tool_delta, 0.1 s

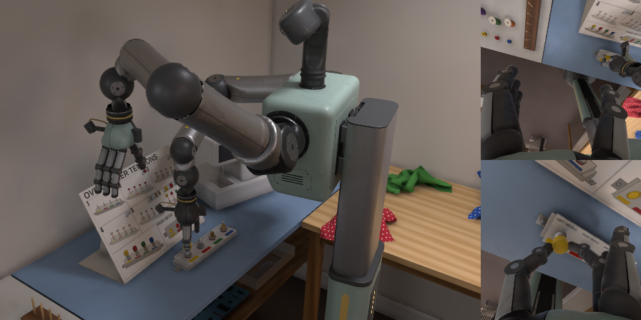R -145 971 1440, 0 100 0, 0 0 100, 21, tips 0 -21 144, 23 87 141, 0 18 146, -23 78 145. L -270 618 1197, 0 100 0, 41 0 91, 126, tips 0 76 145, 23 -74 147, 0 -74 147, -23 -74 147. Base. Camera 1047, 1 43 90, 100 -2 0

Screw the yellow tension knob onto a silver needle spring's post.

R501498501500500558485t500512496i500502499m500480492r500500500 L500500500 B500500500
